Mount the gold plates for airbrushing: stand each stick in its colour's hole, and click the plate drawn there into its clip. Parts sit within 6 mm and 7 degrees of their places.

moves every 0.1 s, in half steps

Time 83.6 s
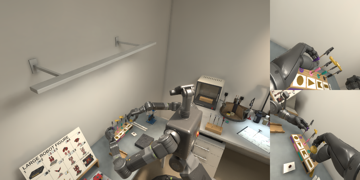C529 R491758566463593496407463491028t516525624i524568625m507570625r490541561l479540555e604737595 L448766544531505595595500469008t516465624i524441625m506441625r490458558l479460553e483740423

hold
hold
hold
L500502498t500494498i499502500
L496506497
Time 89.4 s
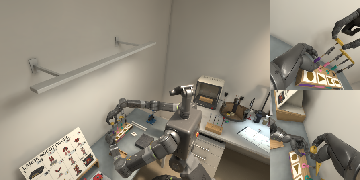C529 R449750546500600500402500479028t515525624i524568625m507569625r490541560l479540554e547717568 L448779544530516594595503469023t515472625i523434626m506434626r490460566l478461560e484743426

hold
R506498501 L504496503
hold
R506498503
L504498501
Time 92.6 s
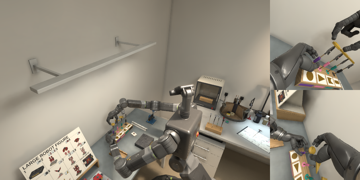C529 R450750547500600500402500479034t515523625i524571625m507572625r490541565l479539559e548717570 L448779545530516594595503469023t515472625i523434626m506434626r490460566l478461560e484743426

R502488500500500502500t500513500i500488500m500488500
R502496498497500504500t500511500i500488500m500488500
R502496498t500504498i499498499m499498499r500500499
R504496501499500504500t500501500i500498500m499498500r501500500
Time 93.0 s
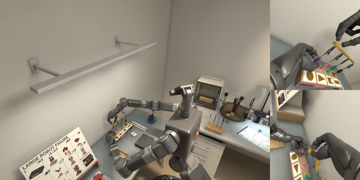C529 R450748546498600499402498479009t515535624i524559625m507559625r490540566l479539559e548717570 L448779545530516594595503469023t515472625i523434625m506434626r490460566l478461560e484743426

R502494500499500504500t500501500i500499500m500499500r501500500
Rt500506499i500495499m500495499r500500498l500500499
Rt500501500i500498500m500498500r499500500l500500501
Rt500502500m500499500l501500500
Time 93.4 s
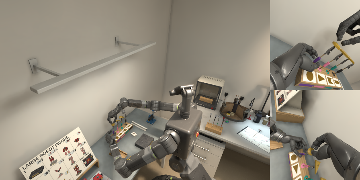C529 R450748546497600499402496479005t515538624i524557625m506557625r490540565l478539559e549718570 L448779545530516594595503469023t515472625i523434625m506434626r490460566l478461560e484743426

Rt500504499i499499500m500499500r500500499l501501498
Rt500501500i500499500m500499500r500500501l501500500
Rt500498500r500500501l500500501
Rt500497501
R506500501e503496507
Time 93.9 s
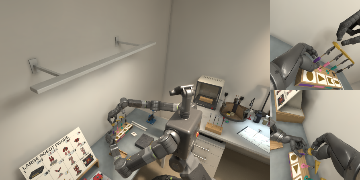C529 R450748546497600499402497479004t515537624i524556625m506556625r490540566l479539560e549718570 L448779545530516594595503469023t515472625i523434625m506434626r490460566l478461560e484743426

R510506503500500502500
R509510505
R508514503
R504514501
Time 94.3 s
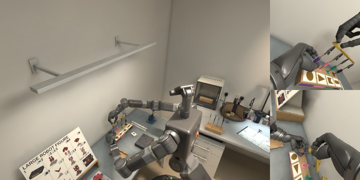C529 R451750547496600499402495479004t515537624i524556625m506556625r490540566l479539560e550718572 L449779545530516594595503469023t515472625i523434625m506434626r490460566l478461560e484743426

R502518498i500501500m500501501
R504526499
R506536501
R508538503m500503502
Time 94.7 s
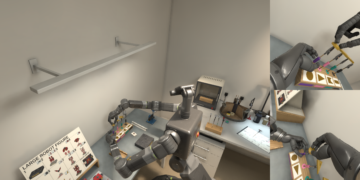C529 R450750546494600499402494479005t515536624i524557625m506555624r490540566l479539560e550719572 L449778545530516594595503469023t515472625i523434625m506434626r490460566l478461560e484743426

Ri500501501
R503532505m501504503
R499520504
R497508504t500494500i500507500m501511503
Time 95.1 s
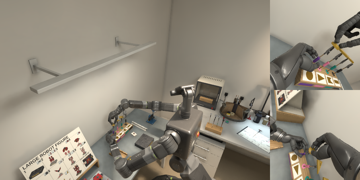C529 R450750546494600499402494479005t515537624i524557626m506555624r490540566l479539560e550719572 L449778545530516594595503469023t515472625i523434626m506434626r490460566l478461560e484743426

R498498502t500486500i500514500m501519503
R500490500t500479499i499518499m500526502
R502486500t500487500i500511500m500523501
R502486500500500498500t500495500i500504500m500510499
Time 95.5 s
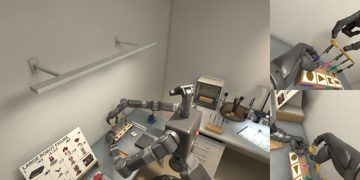C529 R450749546496600499402496479042t515519624i523574625m507579626r490540566l479539560e549718571 L448779545530516594595503469023t515472625i523434625m506434626r490460566l478461560e484743426

R502490498501500494500t500501500m500496499
R502494498501500494500t500502500i500499500m500491499
R500498500501500496500
R502498502500500498500
